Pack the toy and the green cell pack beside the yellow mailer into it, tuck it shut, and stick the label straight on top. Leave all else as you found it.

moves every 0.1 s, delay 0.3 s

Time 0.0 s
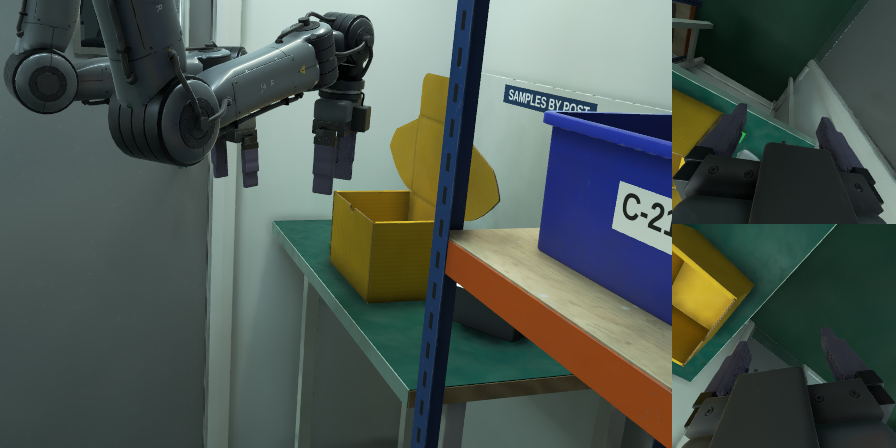C516 R502566531499600502471502404094e455533457 L456584606508600503435503576094e386534547

hold
R501500499500498499500 L501499500501505500500
R504500497500496498500 L504497499503512500500
R506501495499493497500 L506496498504519500500
R508501493499491496500 L507495497506525500500
R509501493499490495500 L508495497506529500500
R509501493499490495500 L509494497506529500500
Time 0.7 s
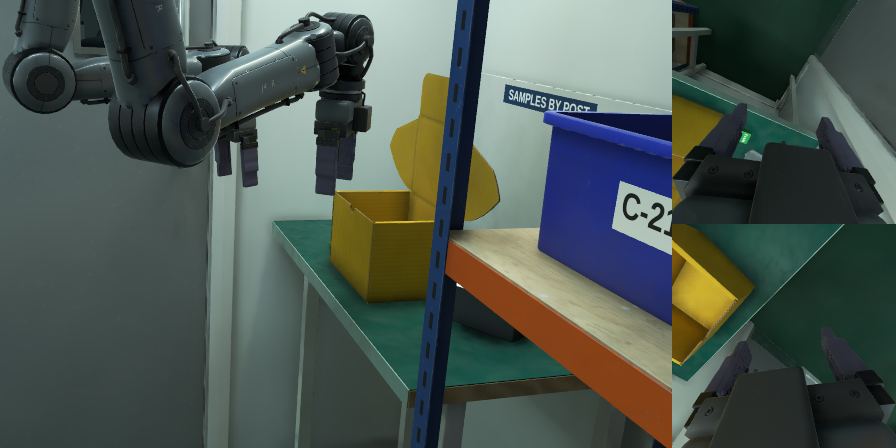C516 R504566530501600502477502403094e455533455 L457583605509599505449500586094e385534547

R510500493499490495500 L509494497506529500500
R510500493499490495500 L509495497507529501500
R509501493499490495500 L509495497506529502500
R509501493499490495500 L508494498506529502500
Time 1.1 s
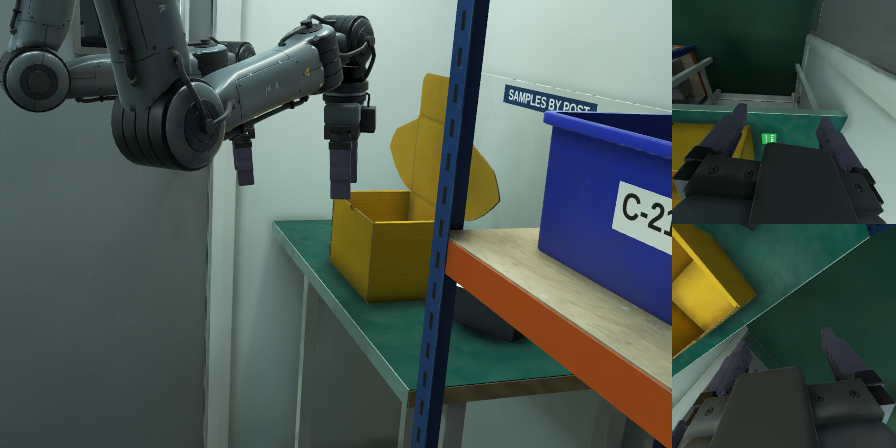C516 R508566527509600501493502400094e457533451 L461580604512599510491491599094e383534547

R509501493499490495500 L509494497506529502500
R509501493499490495500 L509495496506529502500
R509500494499490495500 L509494497505529502500
R509500493499490495500 L509494497505529503500
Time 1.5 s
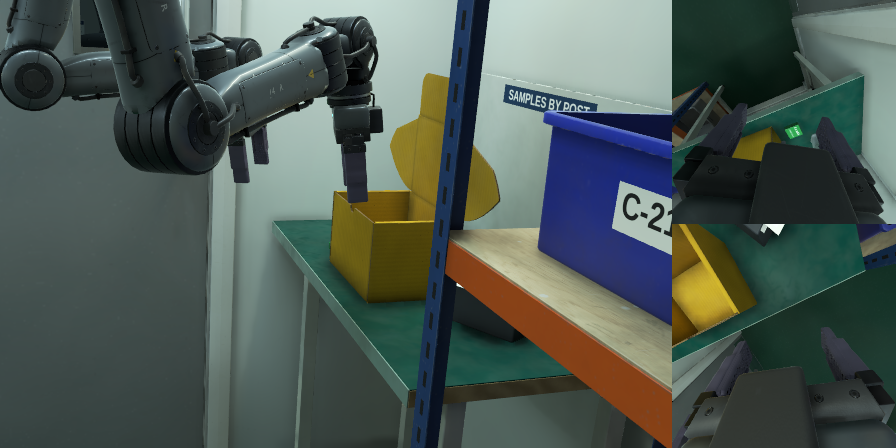C516 R512567524516599502508500400094e459534447 L465578603514598514536482592094e382533548

R509500493499490495500 L510495496505529503500
R509501493499490495500 L509495496506529503500
R509501494499490495500 L509495495506528503500
R509501493499490495497 L508495496505528504500
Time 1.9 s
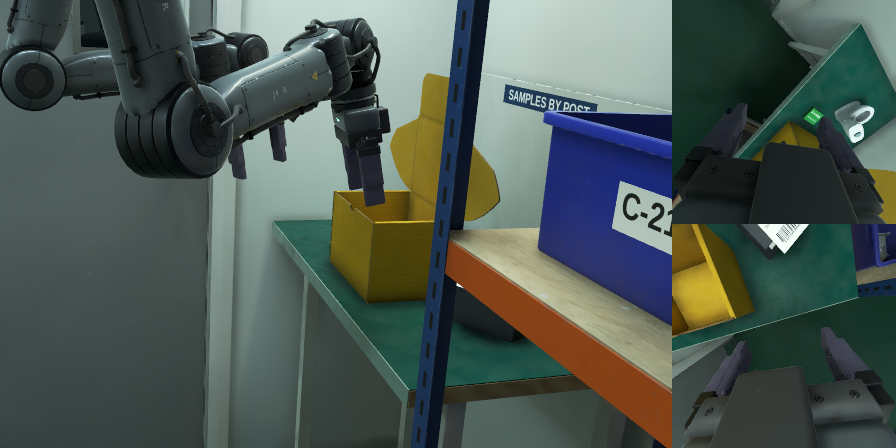C516 R516567521523597503524498403094e460534442 L469575601516597515573478565094e382534549

R509500494499490495500 L509495496505529505500
R509500493499490495500 L509495495505529505500
R508500495500491495500 L509495496505529505500e510502498
R506501495500493497500 L509495496505528505500
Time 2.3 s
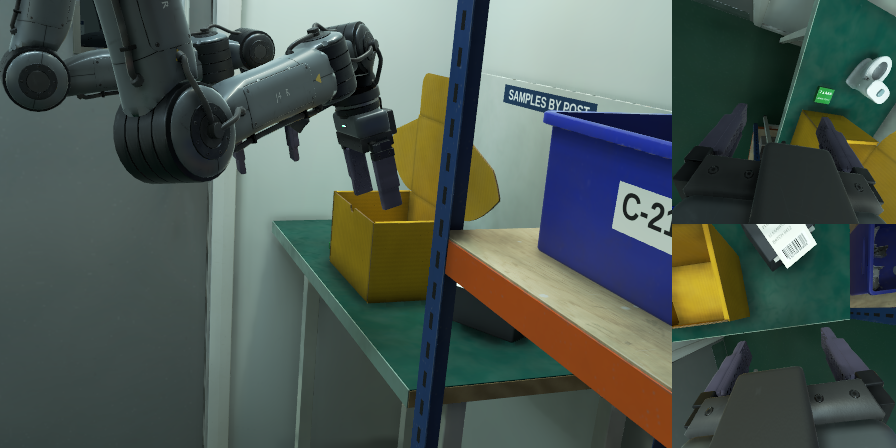C516 R520567518530595506538494408094e462534437 L473573599517597516595479525094e384534550

R503500497499496498500 L509496495504528505500
L509496495504529505500
R500500500500500500500 L509496494505529506500
L509495495505529506500
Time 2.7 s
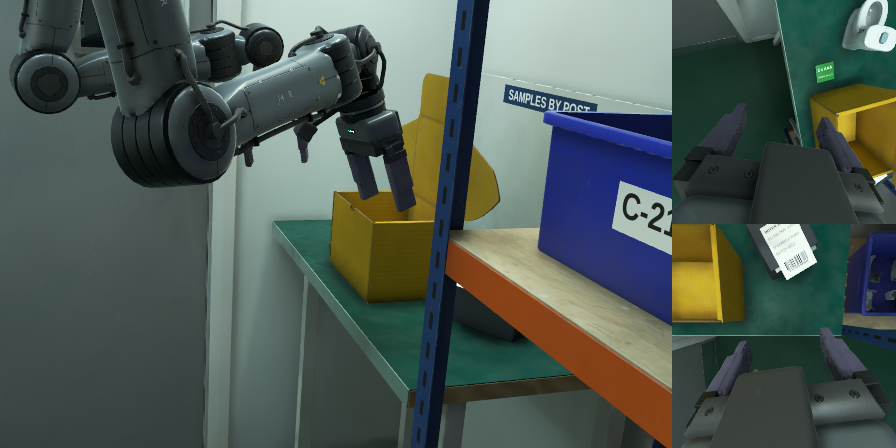C516 R522567516534594509548491412091e462533433 L477571598517597516597487480094e388535550

L508495497504525505500
L507497496503518504500
L504499497502511503500
hold
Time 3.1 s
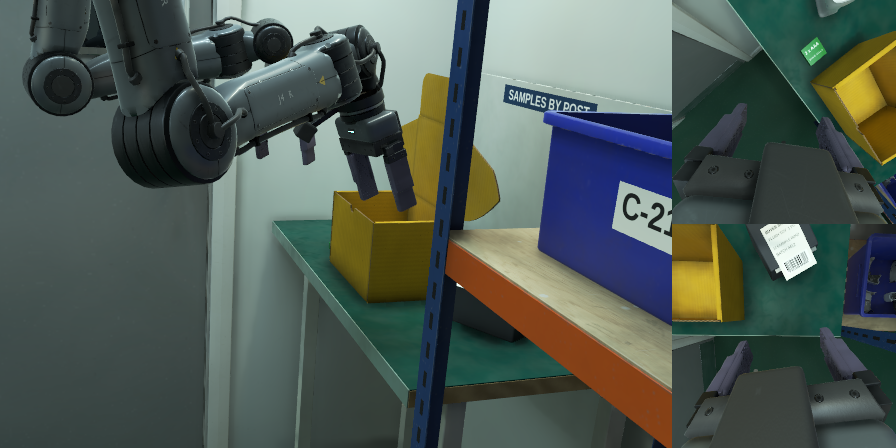C516 R522567516534594509548491413091e462533433 L481569596515598516581497441094e393536551

hold
L500500500499500500500
B501505500
B503518500
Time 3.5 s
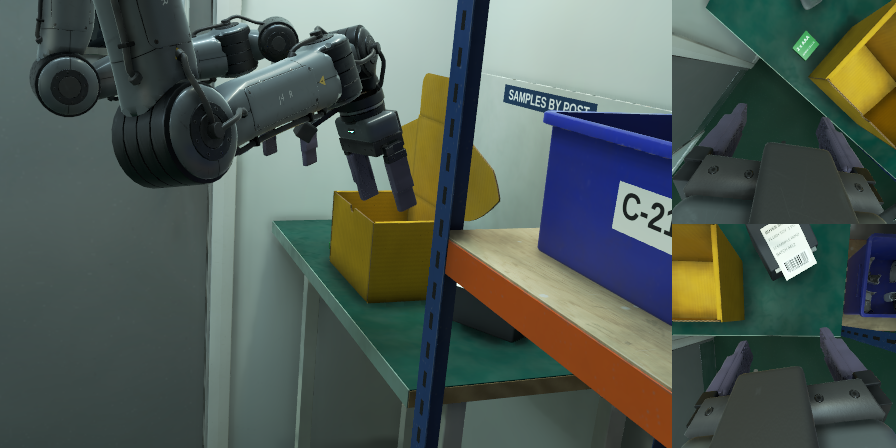C516 R522567516534594509548491413091e462533433 L482569595514598516574500433094e394536552

B506533500
B509545500
R500500503 B509549500
B508545499
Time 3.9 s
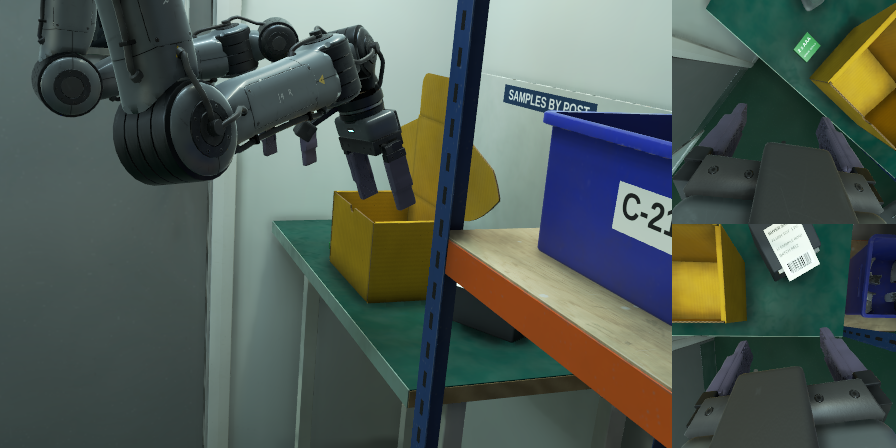C516 R522567523534594509548491413091e461533440 L481569602514598515574500433094e393536559

B507535499
B504520500
hold
hold
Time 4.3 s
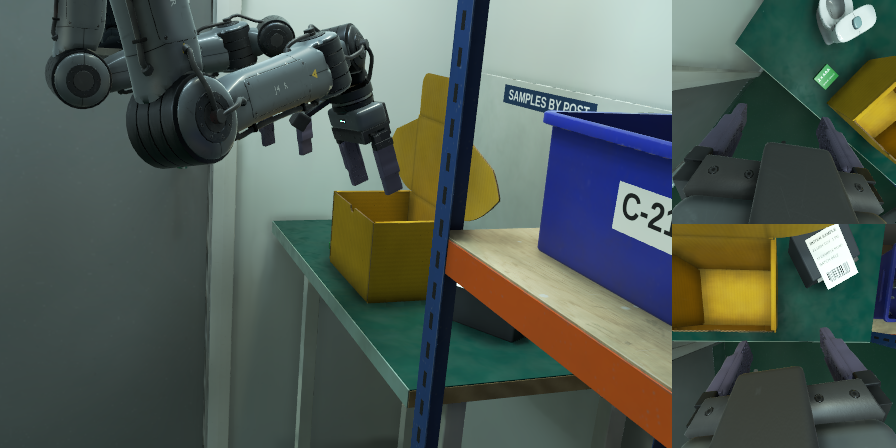C516 R519567544534594509547491412091e459533460 L479569622514598515574500433094e391536578

hold
hold
hold
R500500500
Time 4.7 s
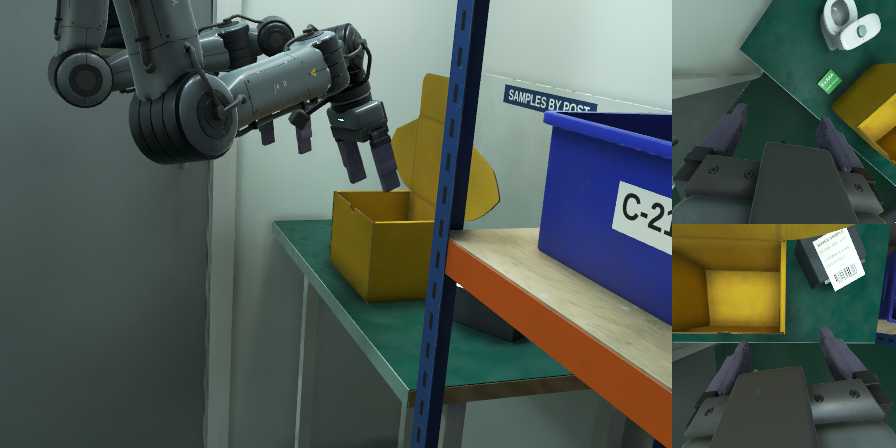C516 R519567544534594509547491412091e459533461 L479569623514598515574500433094e391536580

hold
hold
R517492499501491494500 L510511499501504497494
R535483498501481488497 L521524498501509494484
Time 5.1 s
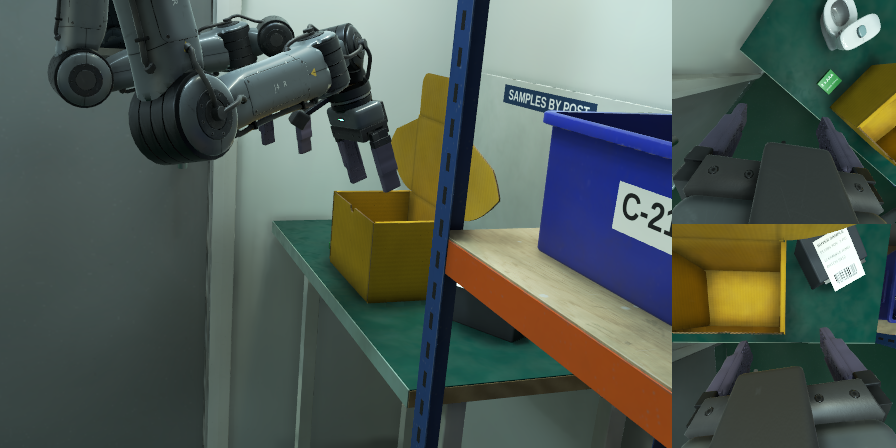C516 R519567545534594509547491412091e459533461 L479569623514598515574500433094e391536580

R545478496500476486500 L530534496501513492500
R547477497500475486500 L534539495502516491473
R547478499499474486500 L533543495502517494500
R547479500497474486500 L532545494501517498495
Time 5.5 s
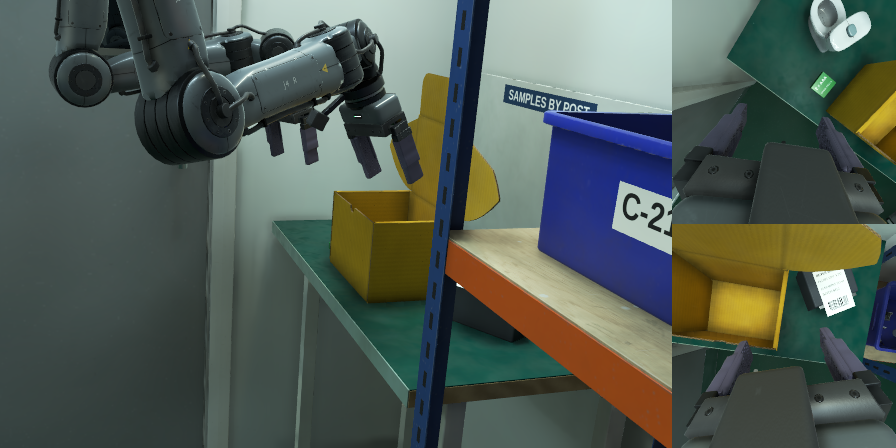C516 R534560544545587521568482429088e462532459 L489580622525596514563495423076e391536583

R546482501496476488500 L532545493500516503500
R539487502497479491500 L529544492500516507500
R522493502498487495500 L522537493501513508500
L514527495501509507500
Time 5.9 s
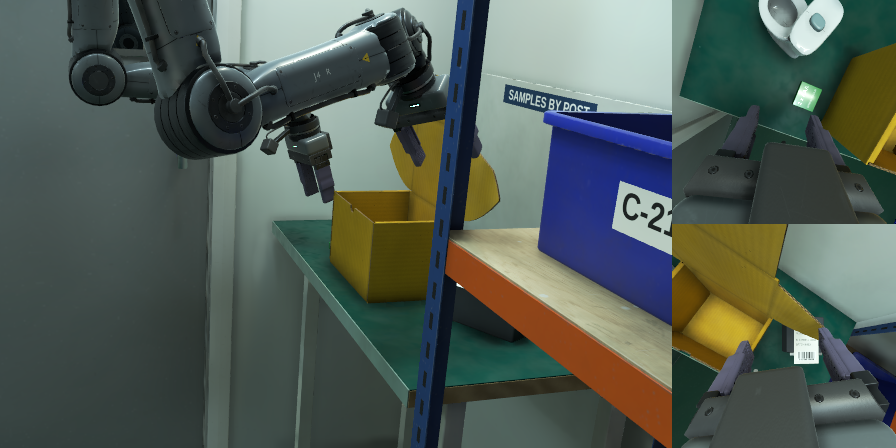C516 R552552544550579535584466456088e469530461 L501598620528595509545496411064e399535594

L505514496500504504500
L501504498
R500500499 L500500499500500500500
L500500500
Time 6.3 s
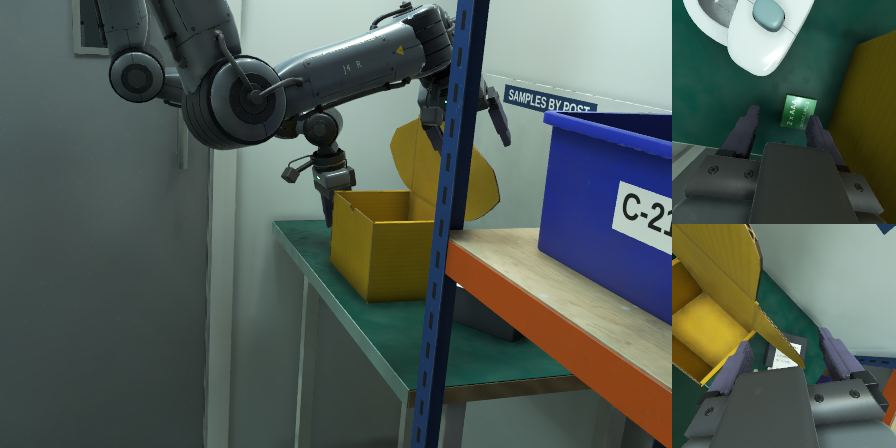C516 R558550545549578539586462467088e472528463 L508610618520598507532500405064e412534599

L500500500
L501499496
L502498492
L502498494
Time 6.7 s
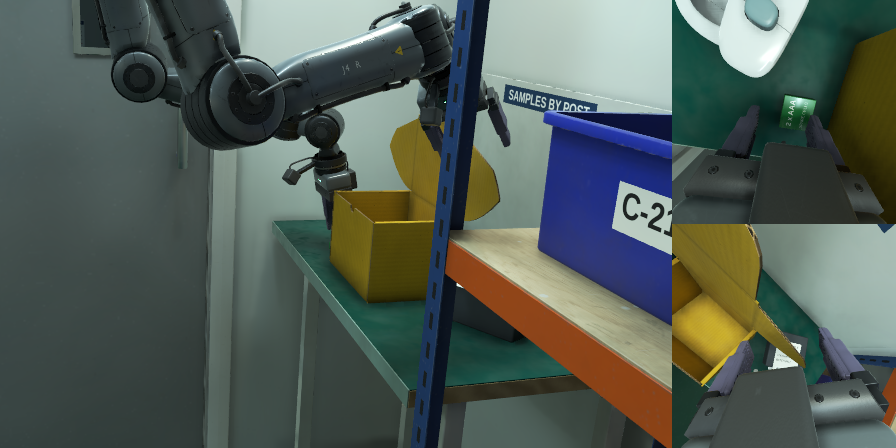C516 R558550545549578539586462467088e472528463 L508610618520598507532500405064e412534599

hold
L500500500
hold
hold
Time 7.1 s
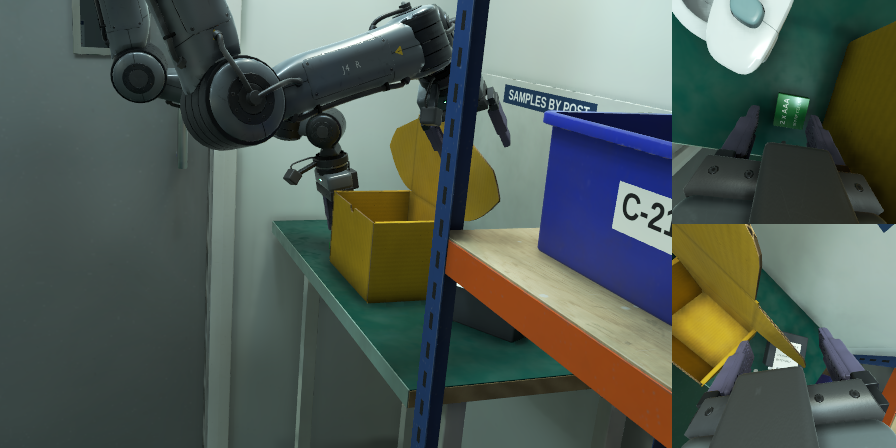C516 R558550545549578539586462467088e472529463 L509609615520598507532500405064e412534598

hold
L502508497
L504515494500500501500
L505516495
L505514499500499500497
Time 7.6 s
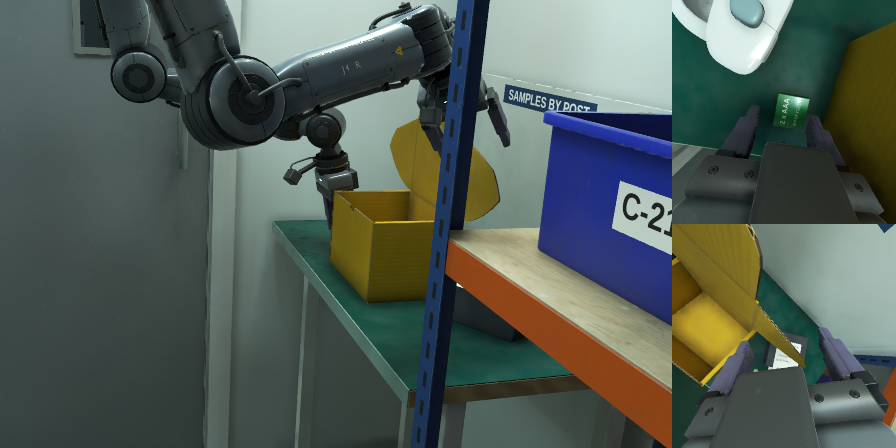C516 R558550545549578539586462467088e472528463 L509611615520598507532500405064e412534599

L502509501
L500504500
L500501499500501500497
hold
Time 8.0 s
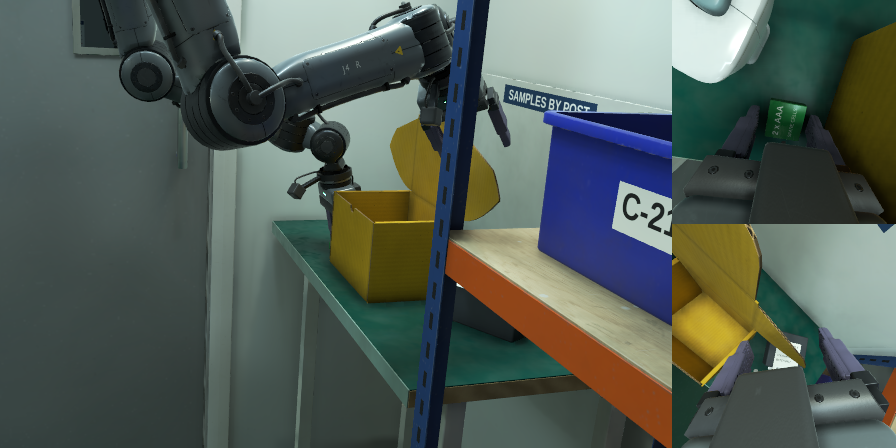C516 R558550545549578539586462467088e472529463 L511617614519598507533500405062e416533599

L500500501500500500497
hold
L500500500500500500497
hold
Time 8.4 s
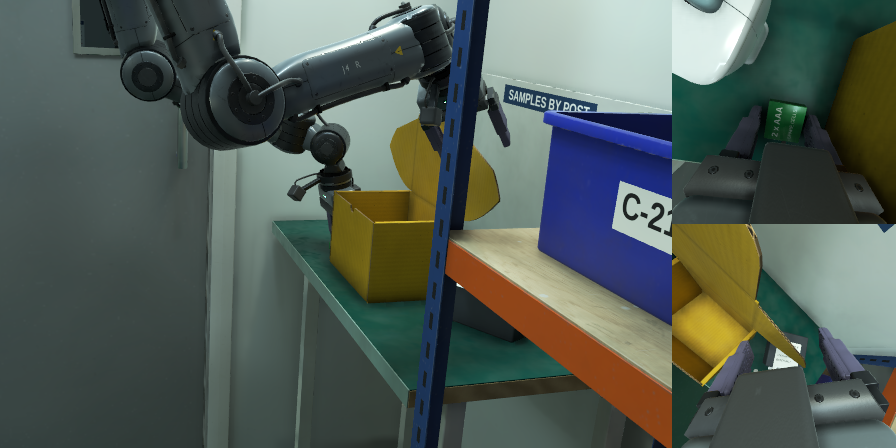C516 R558550545549578539586462467088e472528463 L511617614519598507532500405056e416533599

L500500500500500500497
hold
L500500500500500500497
hold
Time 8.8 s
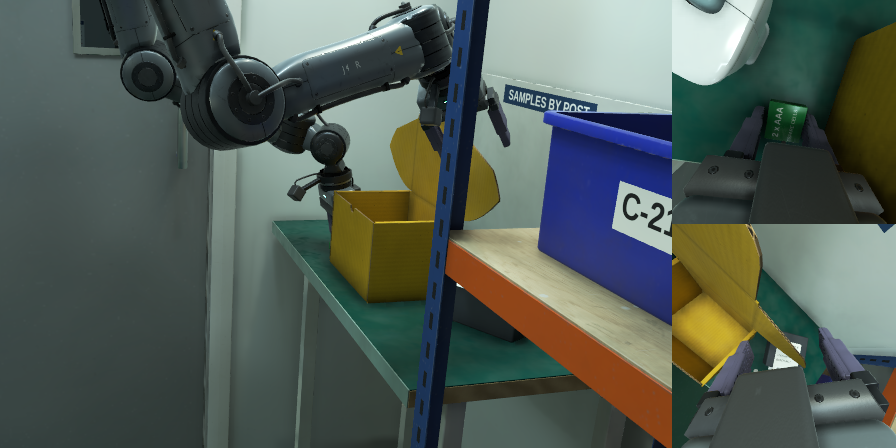C516 R558550545549578539586462467088e472529463 L511617614519598507532500405050e416533599

L500500500500500500497
hold
L500498500
L498487500500502499500
L497473499501506499500
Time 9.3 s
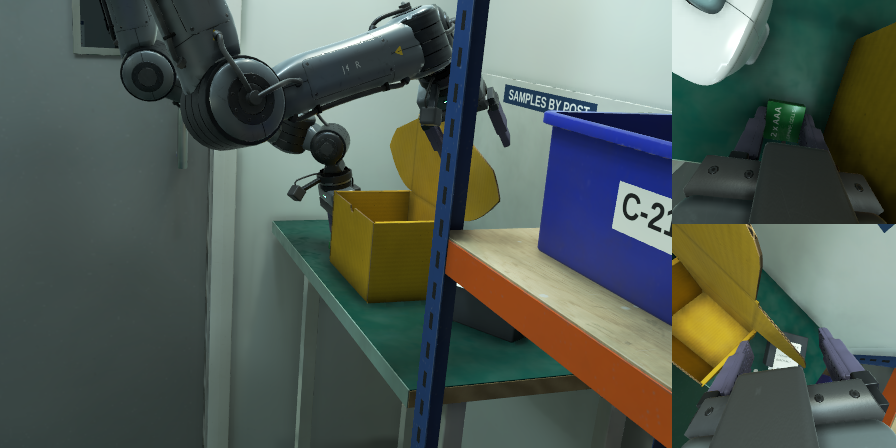C516 R558550545549578539586462467088e472529463 L511617614519598507532500405046e416533599

L498460501502513498500
L503451501503520497500
L508448500504522497500
L512450497505523497500
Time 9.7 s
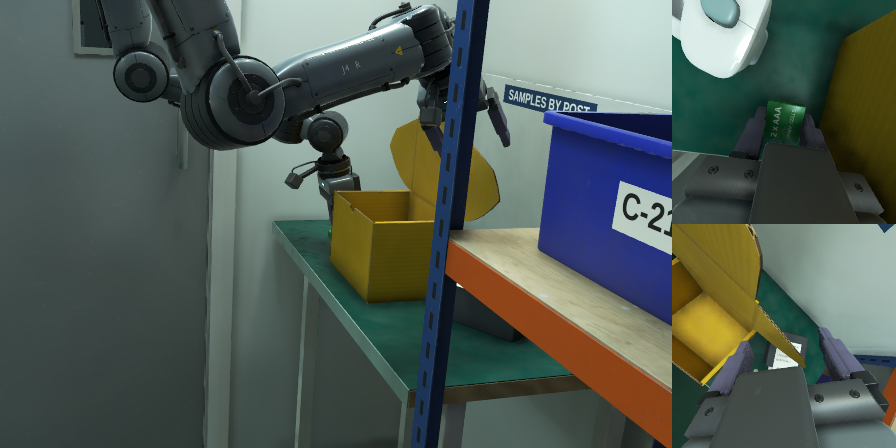C516 R558550545549578539586462467088e472529463 L510606614522597506522501402046e411534599

L515456491505524498500
L517463484504524499500
L518474476503523500500
L519484469502523501500
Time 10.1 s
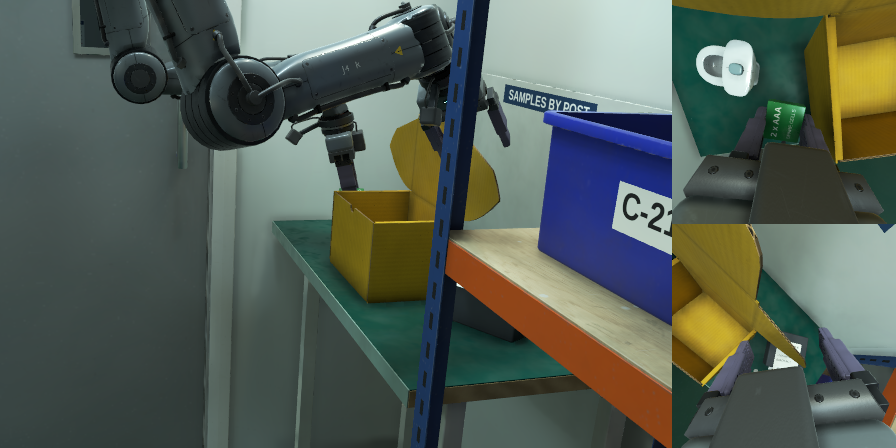C516 R558550545549578539586462467088e472529463 L514585612528596504487508401046e414534595

L518494463500524502500
L517501458499524503500
L516506454499524504500
L516510453499524504500
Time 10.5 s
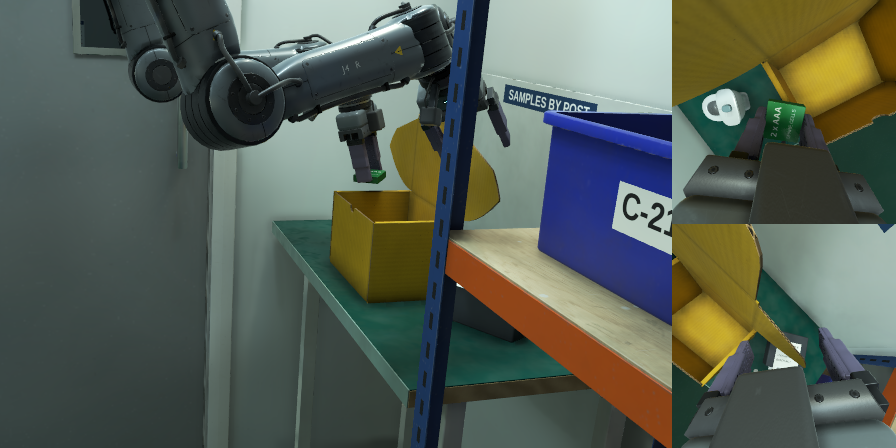C516 R558550545549578539586462467088e472528463 L523577599527596497453510413046e425532588

L515513454498523503500
L513514457498523503500
L511514461499524503500
L509514467499523503500
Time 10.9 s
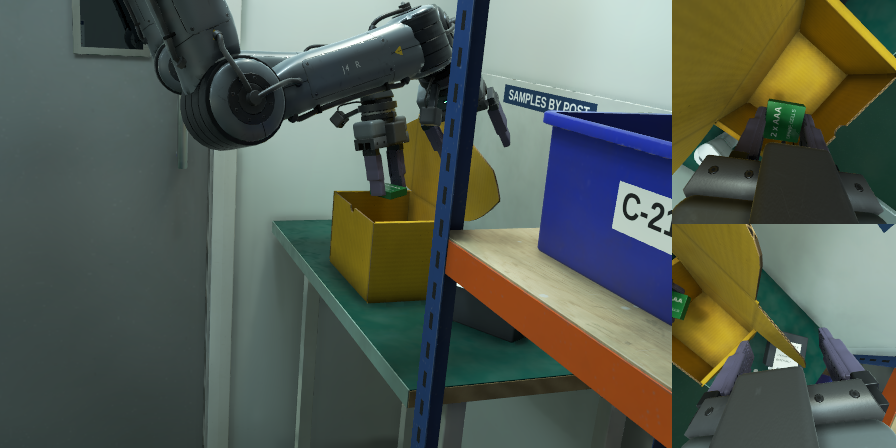C516 R558550545549578539586462467088e472528463 L530581579519597487424506435046e437528585

L505512478499518503500
L502509489499513502500
L500504496500507501500
L500501500
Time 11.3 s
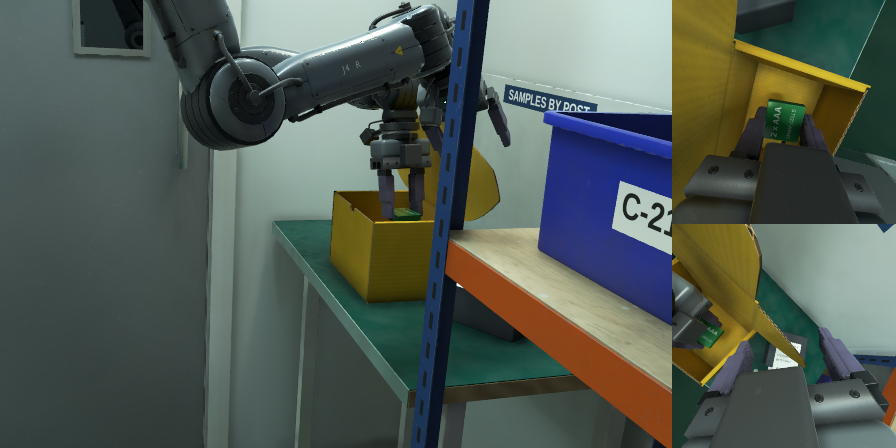C516 R558550545549578539586462467088e472528463 L534587565508598481407501464046e448521586

L500500500
hold
L500502500
L501514499
L501528499
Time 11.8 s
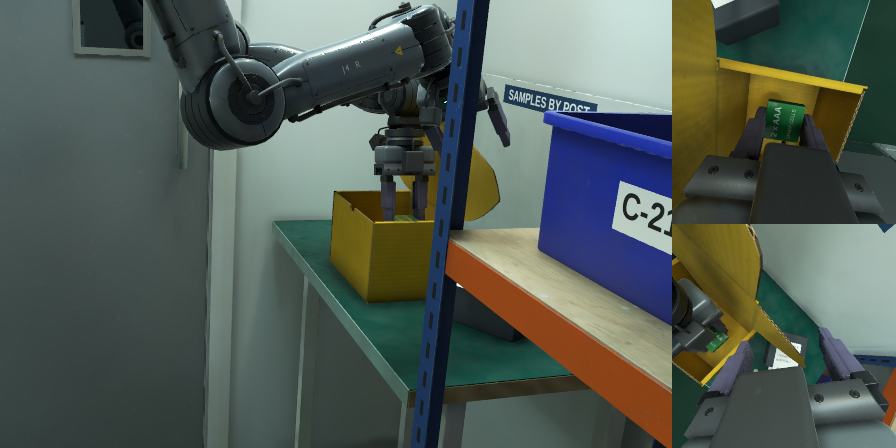C516 R558550545549578539586462467088e472529463 L534588564506598480405500470046e450519586

L500539500
L500544500
L500542500
L501535500
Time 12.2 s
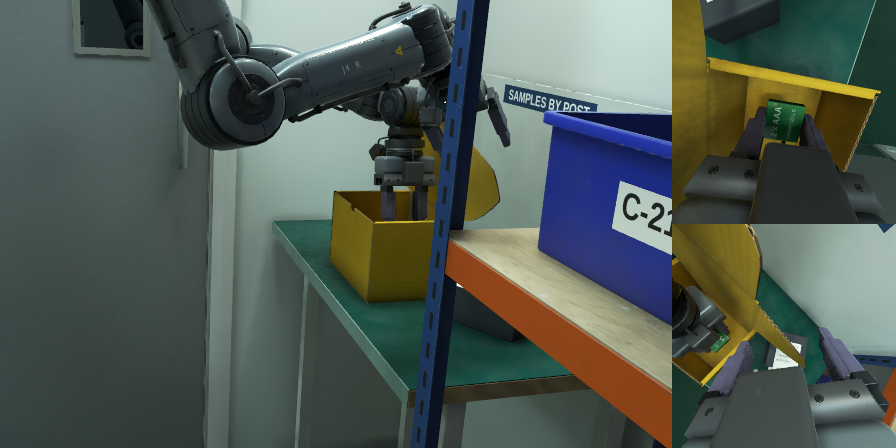C516 R558550545549578539586462467088e472529463 L534597563506598480405499470046e452518588

L501523500
L501512501500500499517
L500506500
hold
